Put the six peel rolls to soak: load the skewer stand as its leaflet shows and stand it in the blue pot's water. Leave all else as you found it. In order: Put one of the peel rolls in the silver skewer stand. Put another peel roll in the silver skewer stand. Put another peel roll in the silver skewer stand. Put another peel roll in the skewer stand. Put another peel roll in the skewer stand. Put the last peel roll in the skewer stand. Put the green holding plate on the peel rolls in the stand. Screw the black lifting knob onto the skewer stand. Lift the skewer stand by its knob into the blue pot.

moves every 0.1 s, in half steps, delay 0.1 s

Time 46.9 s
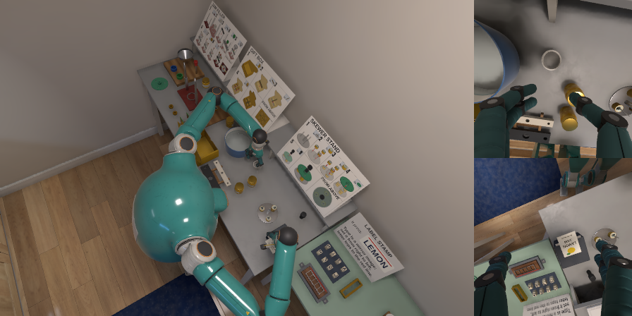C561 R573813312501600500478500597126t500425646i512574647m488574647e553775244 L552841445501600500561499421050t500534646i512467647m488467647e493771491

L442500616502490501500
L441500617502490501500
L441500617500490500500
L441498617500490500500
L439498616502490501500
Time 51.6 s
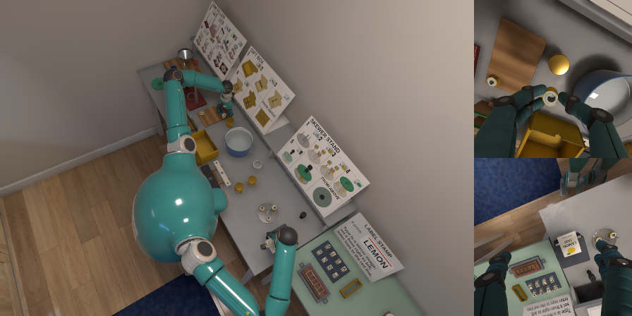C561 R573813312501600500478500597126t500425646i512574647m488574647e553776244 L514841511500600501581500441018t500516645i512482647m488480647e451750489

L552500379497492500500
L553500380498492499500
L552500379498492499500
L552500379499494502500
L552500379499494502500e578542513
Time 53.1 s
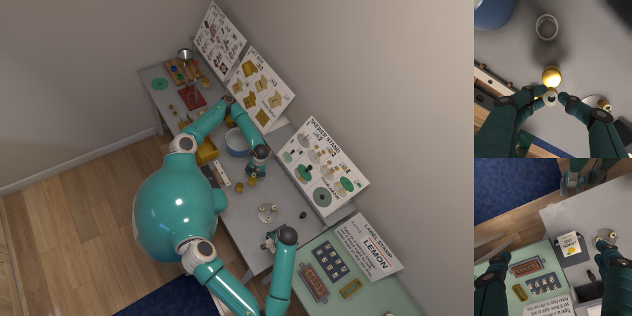C561 R573813312501600500478500597126t500425646i512574647m488574647e553776244 L559841410500600500591500459017t500516645i512483647m488481647e521779475

L552502379500494500500
L553502380498494499500
L552504382498492499500
L549510385498492499500
L542526400
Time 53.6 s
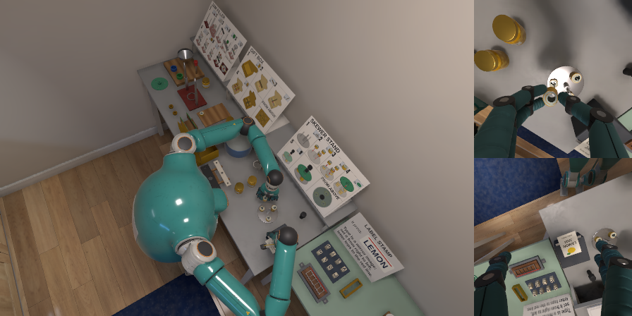C561 R573813312501600500478500597126t500425646i512574647m488574647e553776244 L573842378499600500594500466017t500516645i512483647m488481647e541783446

L533542423500496497500
L520548454
L510542479
L504526495
hold
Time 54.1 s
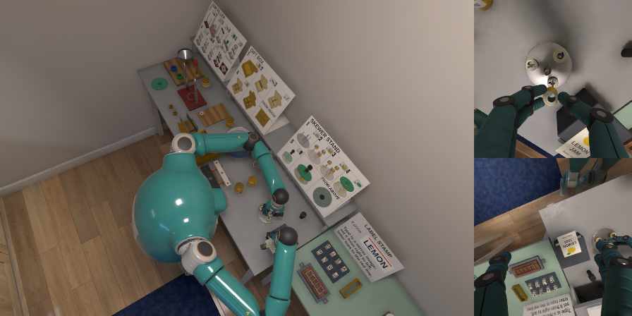C561 R573813312501600500478500597126t500425646i512574647m488574647e553776244 L578853367500600500595500467017t500516645i512483647m488481647e545789434

hold
hold
hold
L500508500
L503516500
L503524500
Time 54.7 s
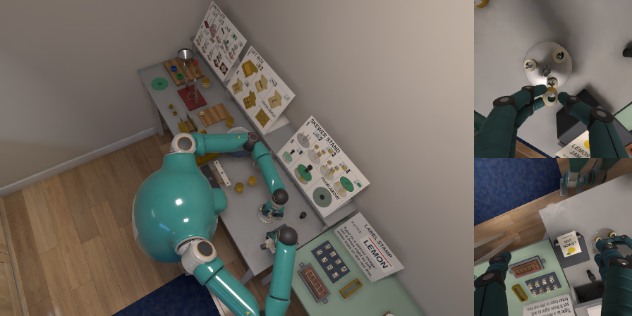C561 R573813312501600500478500597126t500425646i512574647m488574647e553776244 L578854367501600500595499467017t500516645i512483647m488481647e544790434

L500530500
L498532499
L500532500
L501530498t500497500i500504499m500504499
L501528498
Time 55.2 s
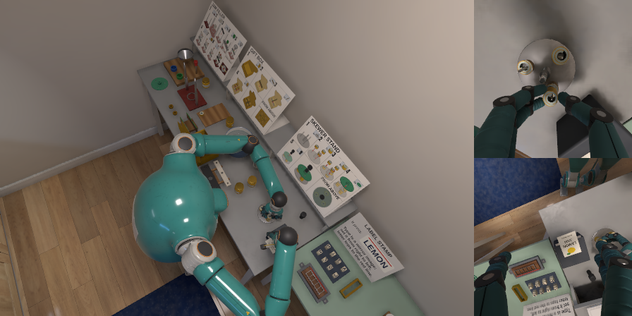C561 R573813312501600500478500597126t500425646i512574647m488574647e553776244 L578862367500600500595499467017t500516645i512483647m488481647e544793433

L500518500
hold
hold
hold
L500502500502500501500t500498499i500501499m500502499
Lt500500499i500500501m500500501
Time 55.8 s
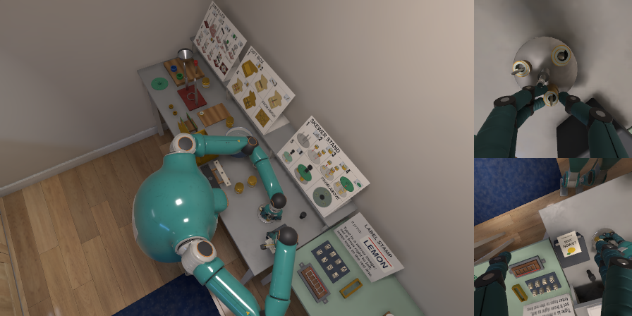C561 R573813312501600500478500597126t500425646i512574647m488574647e553776244 L578865367500600500595500467017t500517646i512484646m488481647e543795432

Lt500502500i500498500m500498500
L500496500t500503500i500497500m500497500
L500474500t500504500i500496499m500496499
L500446500t500509500i500492500m500492500
L497424503t500515500i500485500m500486500
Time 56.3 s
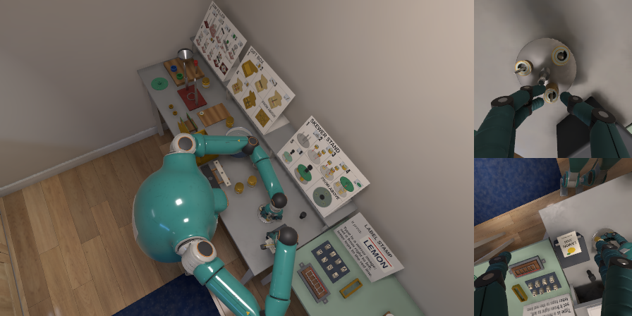C561 R573813312501600500478500597126t500425646i512574647m488574647e553776244 L578861367500600500595500467025t500520646i512480646m488478647e544794432

L491414514i500488500m500490500
L471424547500498500500t500508499
L452442582
L439468608
L433488614e441482615
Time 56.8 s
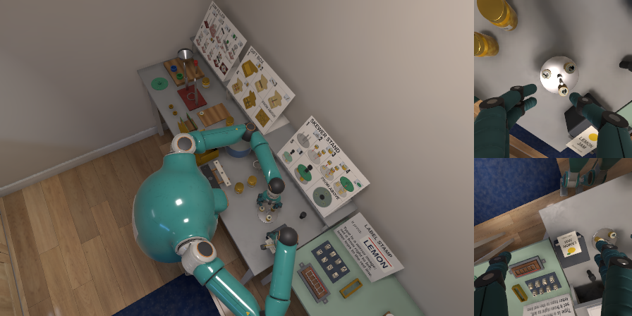C561 R573813312501600500478500597126t500425646i512574647m488574647e553776244 L569842382501600500595499468051t500534645i512467646m488467647e539783451

L431498617500498503500
L431500617
L429502616500498503500
L431500617
L431500617
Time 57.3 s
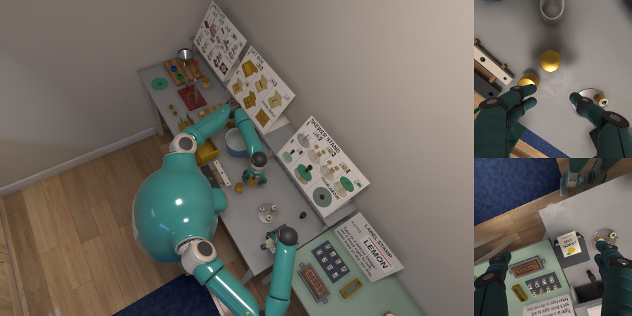C561 R573813312501600500478500597126t500425646i512574647m488574647e553776244 L550842413501600500595499470051t500535645i512467646m488467647e515779479

L431500617500498500500
L431502614
L431502614e363440542
L432500615500498503500
L432498615
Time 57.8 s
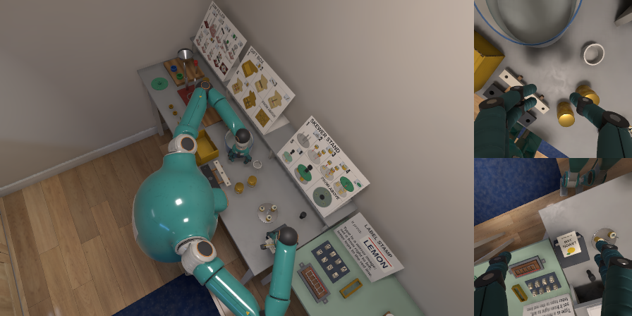C561 R573813312501600500478500597126t500425646i512574647m488574647e553776244 L533842441501600500595499470051t500535645i512467646m488467647e486769493

L431498617500498500500
L431500617
L432500618
L432500618502498501500
L431500617
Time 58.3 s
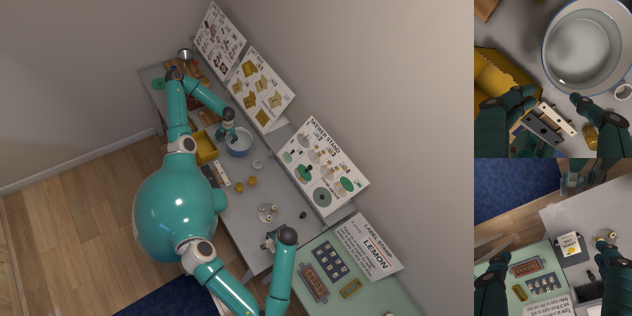C561 R573813312501600500478500597126t500425646i512574647m488574647e553776244 L512842476500600500596500472051t500535645i512467646m488467647e448747487

L432500615e448466469
L432500615500498500500e458478475
L432502615e469484481
L431504617e481492489
L431508617503500500500
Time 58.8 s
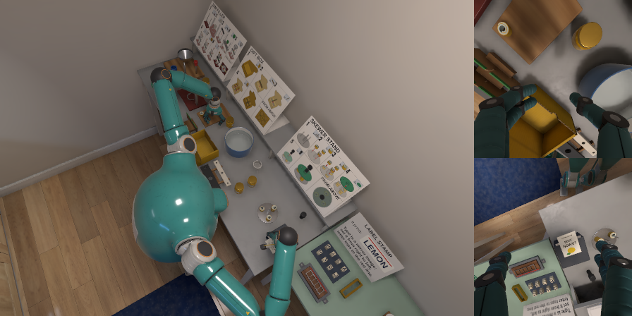C561 R573813312501600500478500597126t500425646i512574647m488574647e553776244 L495842504500600499596500474051t500535645i512467646m488467647e439741482

L433522614
L436538608
L447554591
L459562570
L474558543
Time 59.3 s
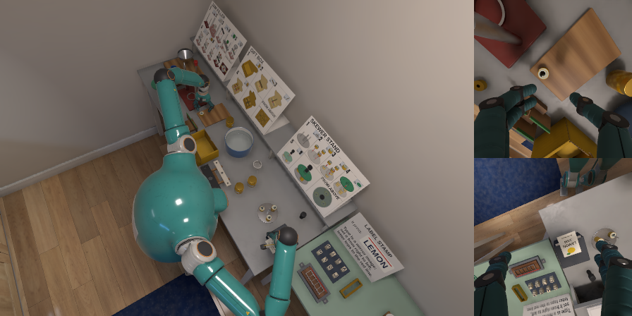C561 R573813312501600500478500597126t500425646i512574647m488574647e553776244 L478853533500600499596499474051t500535645i512467646m488467647e444747486

L486546522
L495526509
hold
L500500500
hold
hold
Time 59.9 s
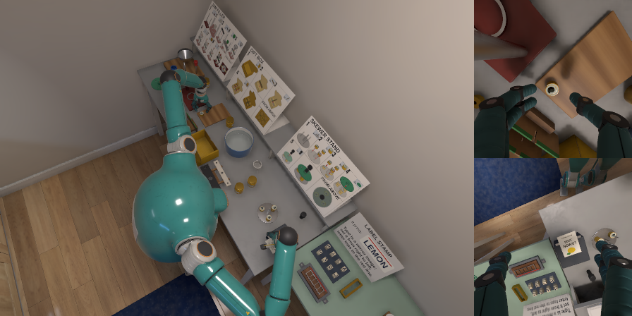C561 R573813312501600500478500597126t500425646i512574647m488574647e553776244 L476859536500600500596500474051t500535645i512467646m488467647e447751489

L498514499t500495500i500505500m500505500
L498526499
L498532499t500495500m500505500
L498532499t500495500i500505500m500506500
L498526499t500495500i500505500m500506500
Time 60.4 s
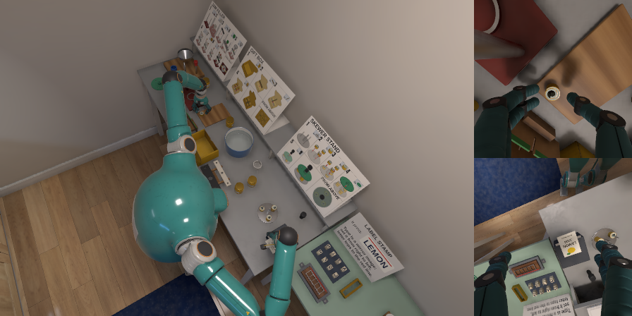C561 R573813312501600500478500597126t500425646i512574647m488574647e553776244 L476866535500600500596500474040t500529645i512472646m488472647e450754490

L500514500t500495500m500506500
L500506500t500495500i500504500m500506500
Lt500495500i500504500m500506500
Lt500495500i500504500m500506500
Lt500495500i500504500m500506500
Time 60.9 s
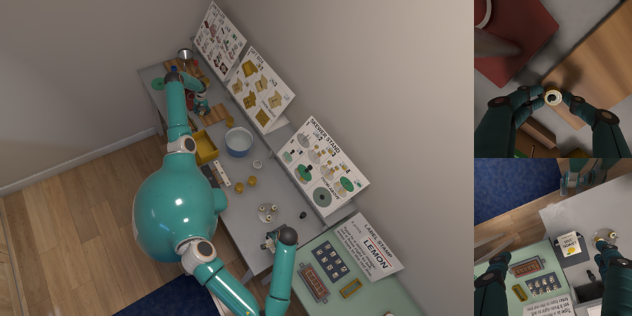C561 R573813312501600500478500597126t500425646i512574647m488574647e553776244 L476868535500600500596500474025t500521645i512478646m488481647e450755491

Lt500495500i500504500m500506500
L501496498t500501500i500504500m500501499
L503476497t500501500i500504500
L506452492i500504500m500500499
L516434472i500504500
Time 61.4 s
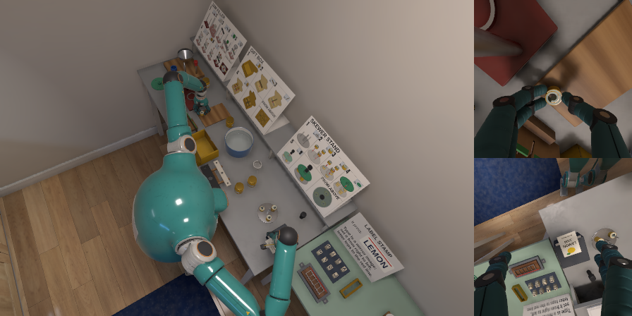C561 R573813313501600500478500597126t500425646i512574647m488574647e553776244 L476864535500600500596500474021t500521646i512483646m488483647e449754490

L531428448i500502500
L544426425t500496498m500502499e456460468
L553430412t500495498i500501499e460466469
L559446401497512500500i500502499m500503499e474474478
L559462395497522500500t500497500e489484488
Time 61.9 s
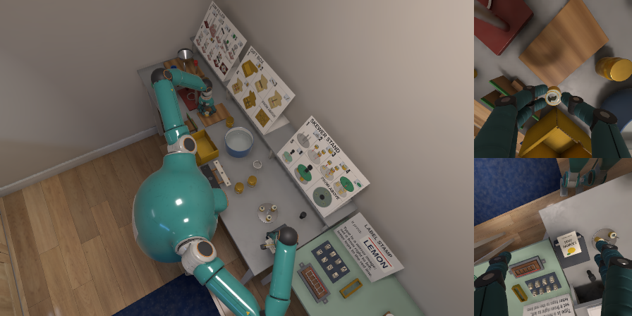C561 R573813312501600500478500597126t500425646i512574647m488574647e553776244 L489844515500600501595500470019t500519645i512484647m488483646e438742482

L563478391497528500500i500503499e501494498
L566490391500530500500e514506509
L567496389500530500500t500497499m500502500
L565498388497530500500
L565500388497530500500
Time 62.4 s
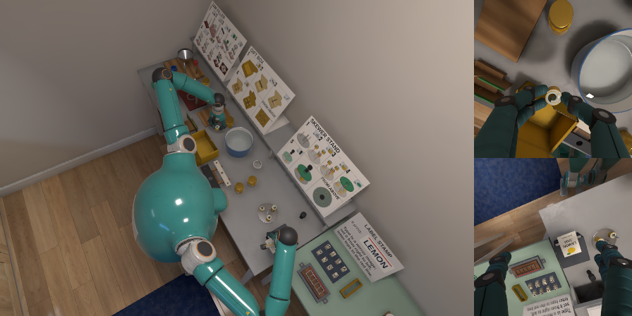C561 R573813312501600500478500597126t500425646i512574647m488574647e553775244 L506841485500600500584500446019t500519645i512484646m488484646e443744484

L567500389498530499500
L565500388498530499500
L564500389500528500500
L566500391500528500500
L566502391498530499500e618566515
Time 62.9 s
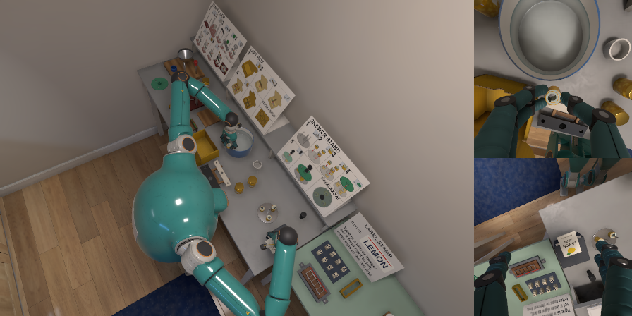C561 R573813312501600500478500597126t500425646i512574647m488574647e553775244 L524841455500600501567500425018t500519645i512484646m488484647e465758493

L565500388498530499500e631562500
L565500388500530500500e642560483
L564500389499530502500e640556466
L566500391497530500500e635548451
L567498389498530499500e629540436
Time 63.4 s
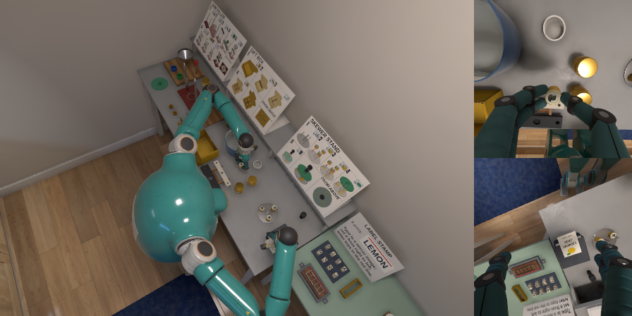C561 R573812312501600500478500597126t500425646i512574647m488574647e553775244 L542841426500600500543500410018t500519645i512484646m488484647e501773488

L564504389500528500500e623534425
L565498388500528497500
L564502389498530499500
L564506389500530500500
L563512394500528500500
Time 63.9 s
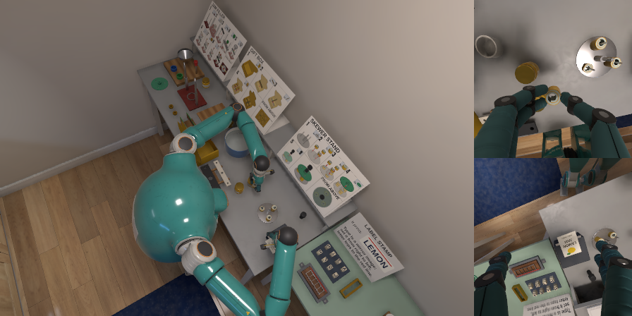C561 R573813312501600500478500597126t500425646i512574647m488574647e553776244 L560842396499600500517500401018t500519645i512484646m488484647e530781464

L553526409500524497500
L541540430500520497500
L525546458498512499500
L511542483
L503526497
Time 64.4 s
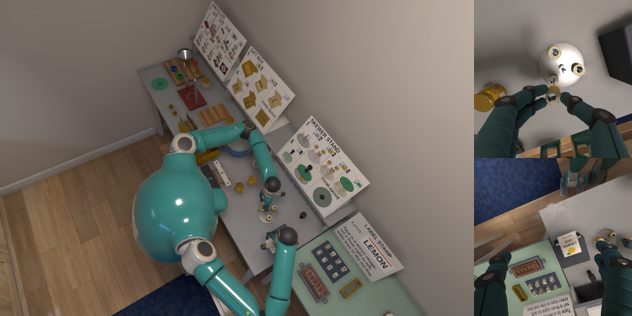C561 R573813312501600500478500597126t500425646i512574647m488574647e553776244 L569851380499600500503500400018t500519645i512484646m488484647e540787448

L500510500
hold
hold
hold
L500508500i500503499m500503499
L500518500
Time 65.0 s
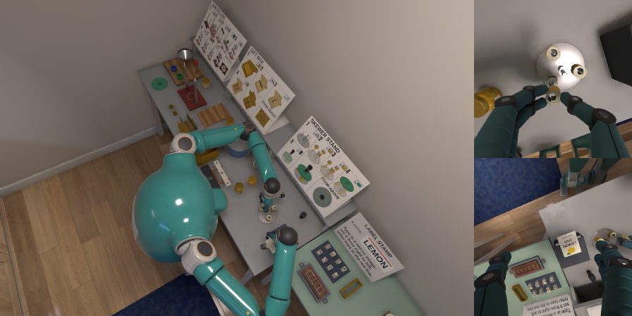C561 R573813312501600500478500597126t500425646i512574647m488574647e553776244 L569853380500600500503500400018t500519645i512484646m488484647e539788448

L500526500
L500530500
L498532499
L500530500
L502530501
